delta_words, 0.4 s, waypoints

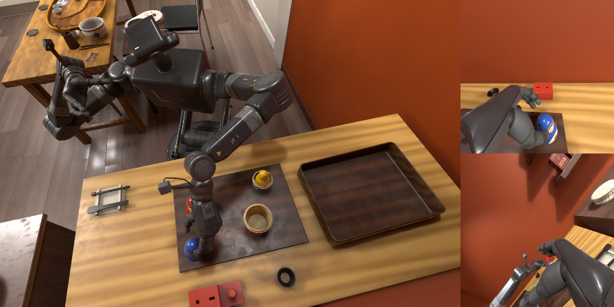R -410 450 492, 95 -6 -32, -32 5 -95, 96, tips 15 -12 123, 21 106 124, 4 106 125, -13 107 122, -28 104 102. L -139 676 141, -42 86 -28, -57 0 83, 53, tips 15 -13 124, 24 -81 125, 6 -81 125, -10 -40 66, -21 -39 60. Base. Camera 795, -4 85 53, 100 5 0

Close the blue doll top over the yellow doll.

R near 1 tipaway 0 L left 10 down 48 near 9 close 1t500499500i499501500m500500500r500500500l500500499 B500500500
